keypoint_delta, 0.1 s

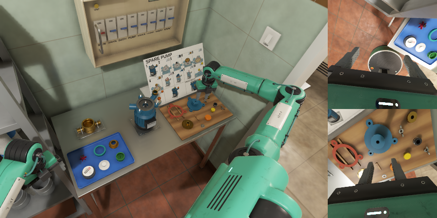R 304 875 823, -1 100 0, 97 1 24, 44. L -351 791 286, 0 100 0, 63 0 78, 110. Base. Camera 996, 7 77 63, 100 -9 0

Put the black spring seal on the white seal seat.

R548521516499500502500499500 L500500500 B500500500
